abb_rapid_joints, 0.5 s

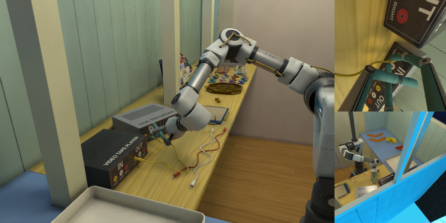R joints 121 5 -123 97 -118 83 -58, 669 -35 46, 74 -37 -56, 50 -25 83, 34, tips 0 52 156, 9 0 199, -9 0 199. Torso joints 301. Camera 237 888 553, 35 -87 -36, -93 -36 -3
MoveAbsJ [121.2,5.3,-122.6,97.4,-117.7,83.3,-58.2], vmax, fine, tool0;
g_MoveTo 34.2;
Set_thumb [0.0,51.8,155.9];
Set_index [9.2,-0.1,199.2];
Set_middle [-9.5,-0.1,199.4];
Set_torso [301.3];

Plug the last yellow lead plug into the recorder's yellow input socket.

MoveAbsJ [120.3,5.5,-123.3,96.6,-119.2,81.8,-58.7], vmax, fine, tool0;
g_MoveTo 32.3;
Set_thumb [0.0,51.7,156.6];
Set_index [-7.3,-3.0,193.3];
Set_middle [6.5,-3.1,193.4];
